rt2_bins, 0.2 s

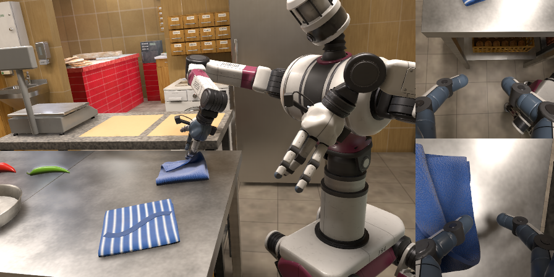R 479 -344 14, 23 -49 -84, -46 -81 35, 28, tips 0 -24 145, 23 102 129, 0 22 146, -23 98 133. L 530 201 150, 37 -44 -82, -77 -64 0, 40, tips 0 30 145, 23 -102 129, 0 -28 146, -23 -102 129. Camera 1024 667 446, -50 -80 -32, -83 55 -8

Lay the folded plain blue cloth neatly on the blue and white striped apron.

0 134 128 136 140 116 128 166 128 122 128 128 128 128 128 134 128 128 128 128 128 128 128 128 128 128 173 128 128 128 128 128 128 128 128 128 128 128 128
